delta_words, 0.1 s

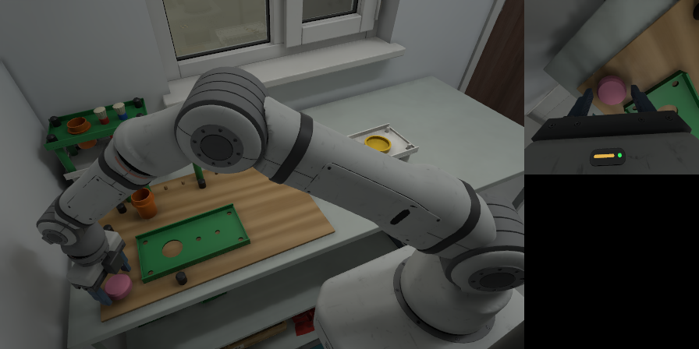R -354 638 339, 0 100 -1, 21 0 98, 70. Base. Camera 674, -3 69 72, 100 5 0

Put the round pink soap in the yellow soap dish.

R right 1 down 4 tipaway 0 B500500500
